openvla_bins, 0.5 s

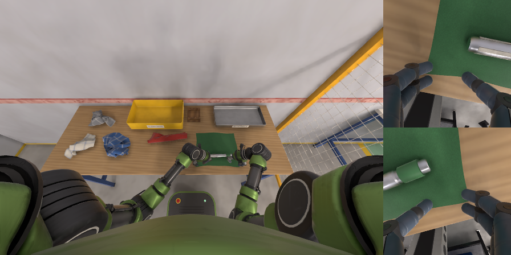R 290 232 852, 2 53 85, 97 18 -13, 42, tips 0 -30 146, 12 29 147, -12 28 147. L 64 233 851, -1 53 85, 99 -11 9, 42, tips 0 30 145, 12 -29 147, -12 -29 147. Base. Head 0 58. Camera 881, 0 -53 -85

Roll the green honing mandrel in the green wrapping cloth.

126 134 140 128 128 128 85 128 128 128 128 128 128 128 128 128 131 134 140 128 128 128 85 128 128 128 128 128 128 128 128 128 128 128 128 128 128
